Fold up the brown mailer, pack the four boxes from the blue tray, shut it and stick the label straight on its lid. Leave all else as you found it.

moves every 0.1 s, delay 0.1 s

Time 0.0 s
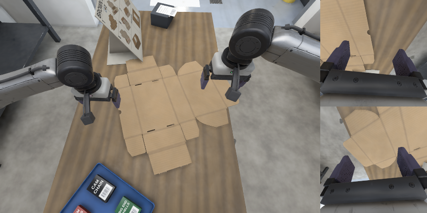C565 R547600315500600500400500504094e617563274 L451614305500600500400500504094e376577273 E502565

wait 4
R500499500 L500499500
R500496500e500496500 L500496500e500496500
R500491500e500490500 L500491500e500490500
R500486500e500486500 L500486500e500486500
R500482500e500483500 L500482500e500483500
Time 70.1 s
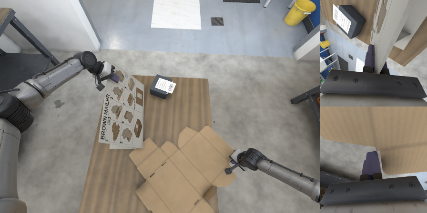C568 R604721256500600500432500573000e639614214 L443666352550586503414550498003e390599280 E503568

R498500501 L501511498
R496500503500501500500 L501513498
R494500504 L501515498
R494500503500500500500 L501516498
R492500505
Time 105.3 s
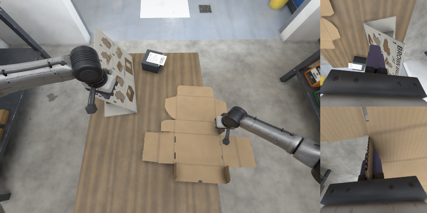C568 R584701299500600501400500505002e627612249 L449629312500600500402500522000e376571279 E503568

B444495485
B451494487
B460495489
B470497492
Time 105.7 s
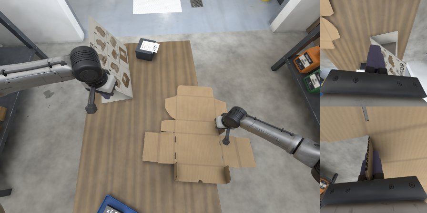C568 R584701299500600501400500505002e627612248 L449629312500600500402500522000e376571278 E503568

B482498495
L499499502 B493499498
hold
hold
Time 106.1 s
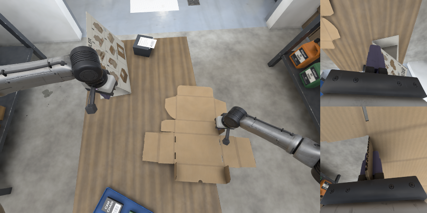C568 R584701299500600501400500505002e628612245 L449629312500600500402500522000e377571276 E503568

hold
hold
hold
hold
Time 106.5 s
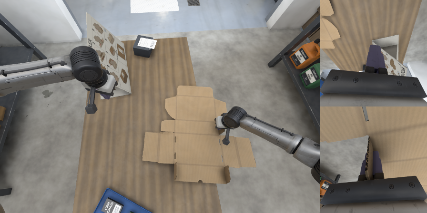C568 R584701299500600501400500505002e628613245 L449629312500600500402500522000e377571276 E503568

R495500502500500500500 L501509499500499500500
R488500505500499500500 L503520499500497500500
R480500509500498500500 L505534498500495500500
R472500513500497500500 L507544497500493500500
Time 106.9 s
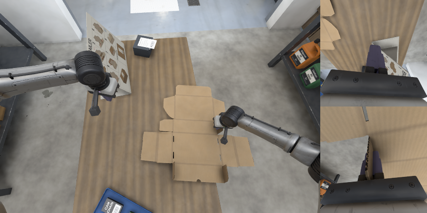C568 R580701301500600501400500504002e626613246 L450635312500600500402500519000e377573276 E503568

R463500516500497500500 L508550496500492500500
R456500518499496500500 L508551496500492500500e511524505
R453501520499496500500 L507550496500492500500e512525504
R453501519499496500500 L507550497501492499500e513526503
